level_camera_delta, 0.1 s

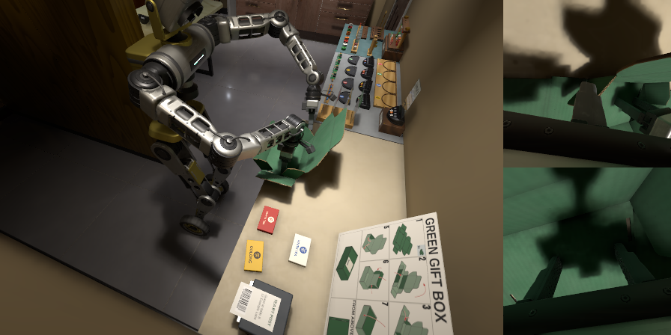R 160 740 623, 0 100 0, -36 0 -93, 75. L 279 686 789, 0 84 -54, -29 -51 -81, 0. Base. Camera 1574, 1 78 63, 100 -2 0

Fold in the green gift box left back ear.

R500507500500500500499 L478494472503500500501 B500500500
